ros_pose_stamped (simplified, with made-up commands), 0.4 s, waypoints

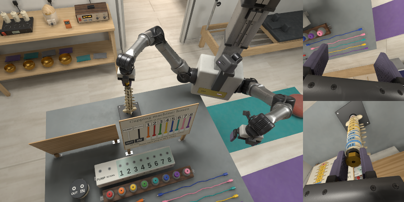R 341 -577 377, 0 0 -100, -16 99 0, 27. L 560 80 393, 0 0 -100, 0 100 0, 94. Base. Camera 1002 -340 1258, -54 -7 -84, -20 98 5
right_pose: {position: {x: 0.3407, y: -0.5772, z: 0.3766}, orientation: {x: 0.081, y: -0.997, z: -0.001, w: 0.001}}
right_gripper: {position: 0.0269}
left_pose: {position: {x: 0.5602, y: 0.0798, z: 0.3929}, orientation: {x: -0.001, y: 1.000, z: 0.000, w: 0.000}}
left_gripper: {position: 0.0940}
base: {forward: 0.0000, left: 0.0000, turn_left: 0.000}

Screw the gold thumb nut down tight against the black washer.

right_pose: {position: {x: 0.3413, y: -0.5769, z: 0.3772}, orientation: {x: 0.083, y: -0.997, z: -0.001, w: 0.000}}
right_gripper: {position: 0.0419}
left_pose: {position: {x: 0.5603, y: 0.0804, z: 0.3936}, orientation: {x: -0.001, y: 1.000, z: 0.000, w: 0.000}}
base: {forward: -0.0005, left: -0.0001, turn_left: 0.000}
